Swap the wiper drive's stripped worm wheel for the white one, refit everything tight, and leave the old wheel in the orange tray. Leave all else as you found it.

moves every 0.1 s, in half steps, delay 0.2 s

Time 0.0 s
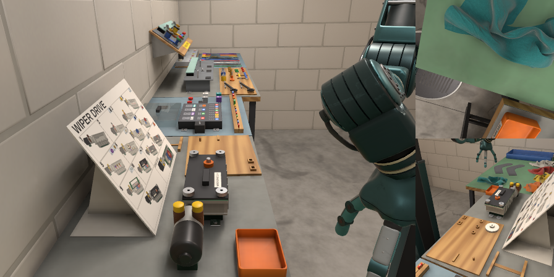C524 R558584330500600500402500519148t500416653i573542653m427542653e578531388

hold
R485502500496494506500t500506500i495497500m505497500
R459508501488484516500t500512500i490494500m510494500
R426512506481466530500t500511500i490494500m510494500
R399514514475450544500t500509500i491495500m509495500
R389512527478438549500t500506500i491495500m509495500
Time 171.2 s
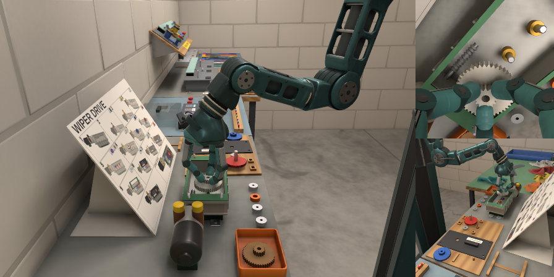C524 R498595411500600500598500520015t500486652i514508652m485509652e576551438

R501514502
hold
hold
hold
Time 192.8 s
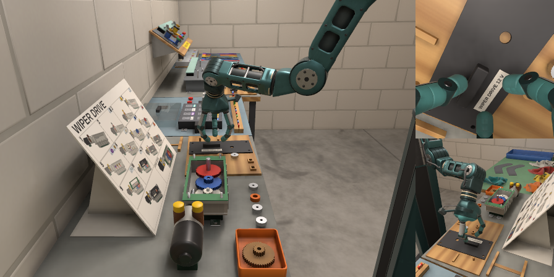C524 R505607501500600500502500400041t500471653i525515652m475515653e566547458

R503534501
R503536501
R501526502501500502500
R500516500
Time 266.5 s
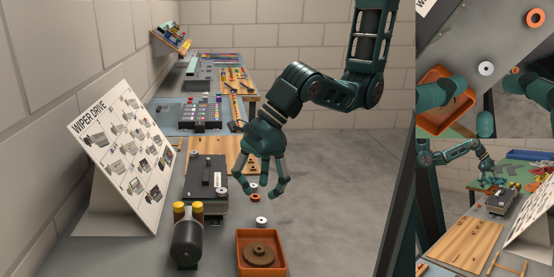C524 R528599400500600500597500523041t500471652i525514653m475514653e595554446

R501524502
R501508502
hold
hold
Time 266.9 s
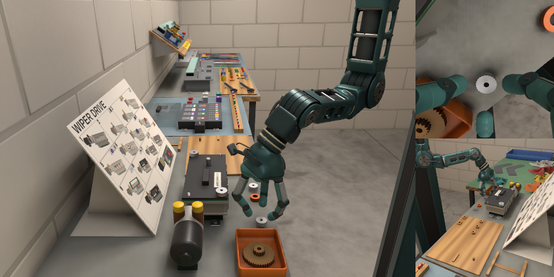C524 R528611400500600500597500523041t500471652i525514653m475514653e596553447

R498516501
R498530501
R500532500
R500526500
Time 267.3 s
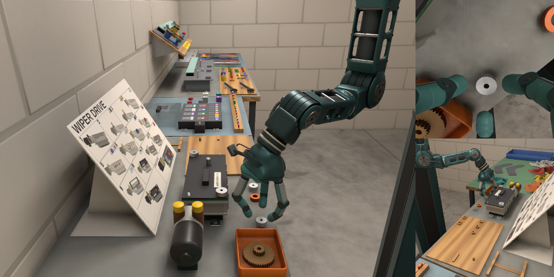C524 R528612400500600500597500523041t500471652i525514653m475514653e596553447

R500514500
R500504500
hold
hold
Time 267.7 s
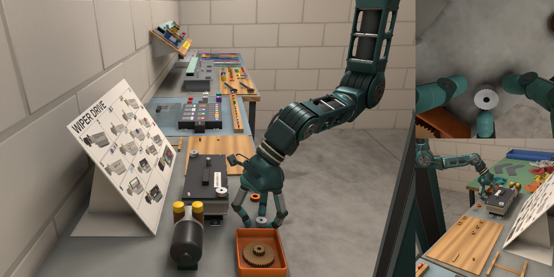C524 R528618400500600500597500523041t500471652i525514653m475514653e596553446

Rt500504500i496497500m505497500
hold
Rt500504500i496497500m505497500
Rt500504500i495497500m505497500
Rt500504500m505497500
Rt500504501i495497500m505497500
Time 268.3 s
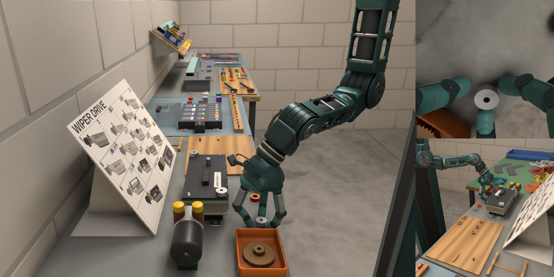C524 R528618400500600500597500523032t500475652i521512653m480512653e596553446

Rt500504501i495497500m503498500
Rt500505500i500500499m500500499
Rt500506499m500500499
Rt500505497i492495496m509495496
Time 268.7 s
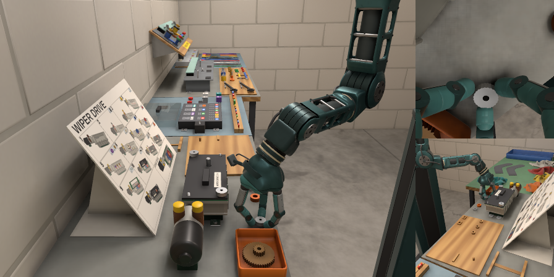C524 R528618400500600500597500523023t500480653i517510653m483510654e596553446

Rt500508495i485491493m516491492
Rm516491492
R500486500i486493494m515492493
R500460500t500507497i487493494m515492493
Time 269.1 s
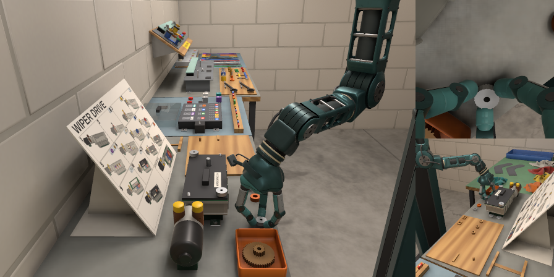C524 R528618400500600500597500523020t500483652i516509652m484510653e596554446

R500428500i486493494m515492493
R498398501i486493493m516492492
R479392498t500508497i485493493m516492492
R446406496t500509496i484492492m518491491
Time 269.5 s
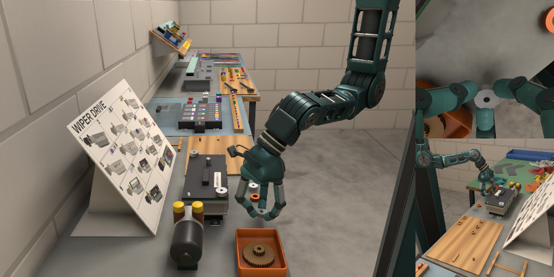C524 R528609400500600500597500523020t500483651i516509652m484509653e597553447

R408434495t500510496i482491491m520490490
R383470493t500511495i481491490m521490489
R374494492i481491490m520490489
R374500492500502500500i481492490m520490489
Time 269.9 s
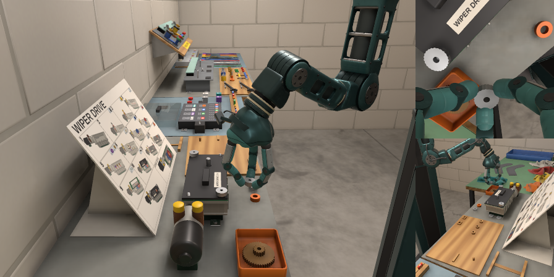C524 R518590400500600499597500523019t500483652i516509652m484509653e587553440

R395506494i482492490m520490489
R429516497i481492490m520490489
R464518498i481492490m520490489
R488510499i481492491m520490489
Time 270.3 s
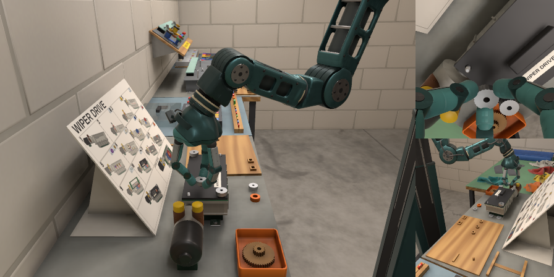C524 R490590398501600500598499522019t500483652i516509652m484509653e564546430

Ri481493491m520491489
R502500499501500502500i481493491m520491489
Ri481493490m521491489
Ri481493490m521491489
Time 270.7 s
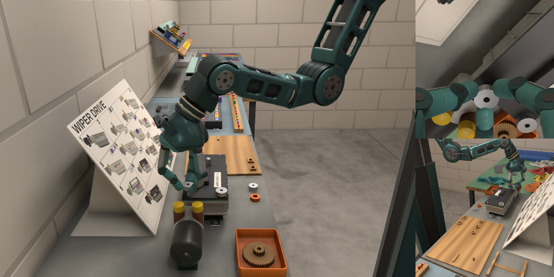C524 R487592398501600500598500522019t500483652i516509653m484509653e563546430

R500504500i481493490m521491488
R502510499i481493490m521491488
R502512499i481493490m521491488
R501510497i481494491m521491489
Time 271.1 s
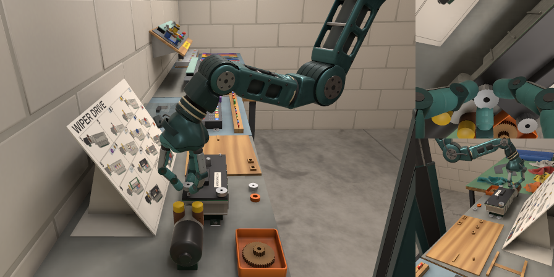C524 R487593398500600500598500522019t500483652i516509652m484509653e563546430

R500508500i481494491m521491489
R500506500i480494491m521491489
R500504500500522500500t500510495i480494490m521491489
R500504500500562500500i480494490m521491488
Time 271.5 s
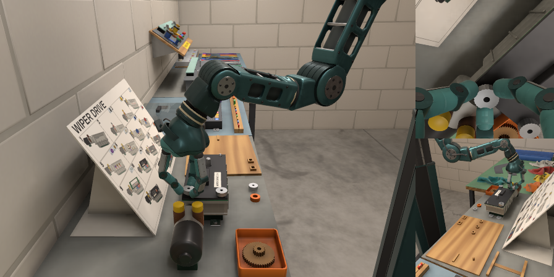C524 R487595398500600500598500522019t500483652i516509653m484509653e564546430

R500504500500590500500i480494490m521491488
R498504501500600500500i480494491m521491489
R498504501500600500500i480494491m521491489
R498504501502602499500i480494491m521492489
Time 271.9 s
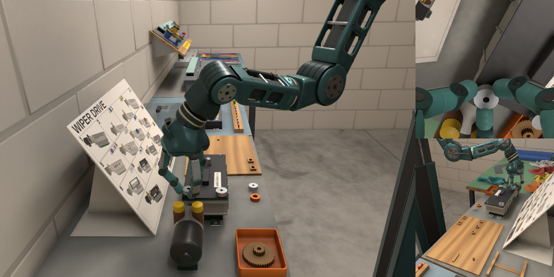C524 R487595398500600500599500484019t500483652i516509652m484509653e562545427

R498504501502602499500t500510496i480494490m521492489
R498504501502600499500i480494490m521492489
R498502501502600499500i480494490m521492489
R498502501502602499500i480494490m521492489
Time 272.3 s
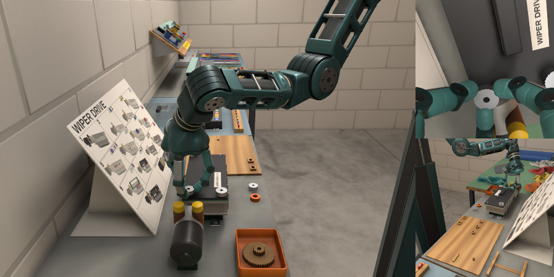C524 R487595399500600499555499416019t500483652i516509652m484509653e552537418

R498500501502580499500i480494490m521492489
R498496501502540499500i480494490m521492489
Ri480494490m521492489
R496496502i480494490m521492489
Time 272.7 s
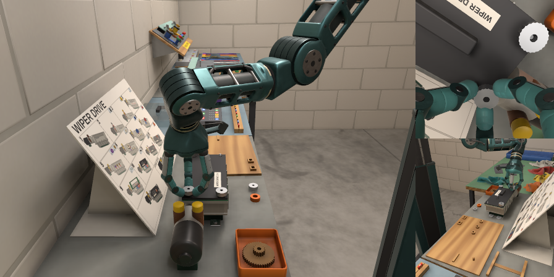C524 R488595399500600499499499400019t500483652i516509652m484509653e544530415

Ri480494490m521492489
Ri480494490m521492489
Ri480495490m521492489
Rt500505498i489497496m511496495
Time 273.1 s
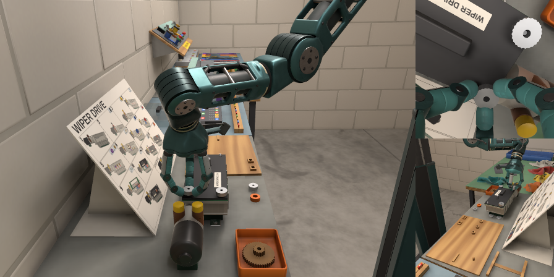C524 R488595399501600500494500400019t500483652i516509653m484509653e543529415

Rt500501500i499500500m500500501
R498496501t500499500i501500500m499500500
Rt500498500m499501500
Rt500498499i501500499m499501499
Rt500497499i501501499m498501499
Rt500492500i506504499m493504499
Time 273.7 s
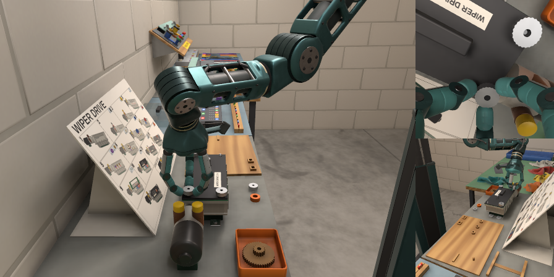C524 R488594399500600500494500400024t500481653i519511653m482510653e543529415

Rt500491501i508505499m493504500
Ri505503500
Rt500497500
hold
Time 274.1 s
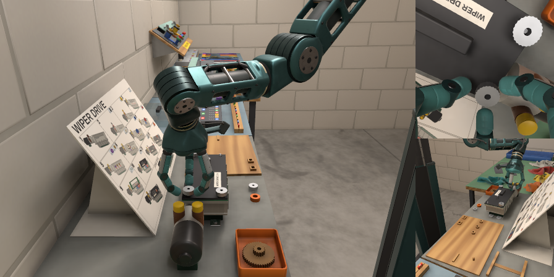C524 R487594399500600500494500400036t500474652i524514652m477513652e543529415

Ri499500500
R500500500500478500500
R500498500500436500500
R495500509500408500500
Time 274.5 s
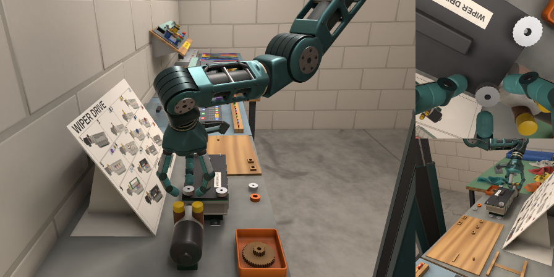C524 R487594399500600500496500400041t500471652i526515652m475514653e543529415

R486502524498398501500
R476504519498400501500
R469502494501408502500
R477500482501452502500
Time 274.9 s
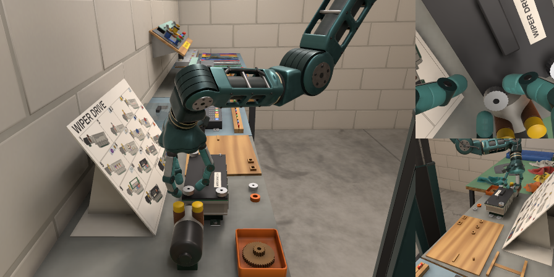C524 R485594401501600499559499419041t500471652i525515652m475514653e551537420

R500500489500520500500
R513502494500568500500
R512500493501584502500
R503498488501588502500i497498499
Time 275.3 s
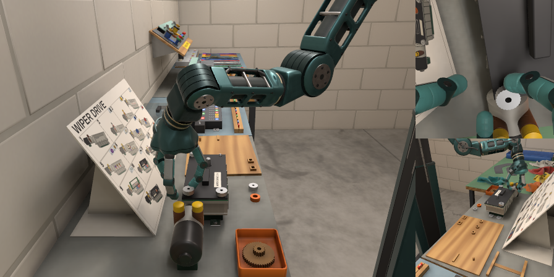C524 R483595400501600500565500424043t500471652i527516653m475514653e551537420

R493500488500588500500i495497499
R484498494500582500500i494496499
R480498504500574500500i492496498
R481498511502564499500i491495498
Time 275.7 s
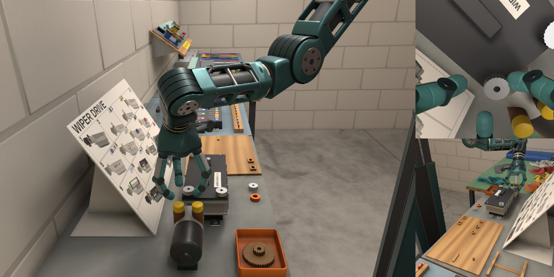C524 R483595398500600500516500401045t500471652i530517654m475514653e544529415

R494498496502518499500i491495497
R511498475500460500500
R527500482500434500500i495497498
R535498504501436502500i501500500
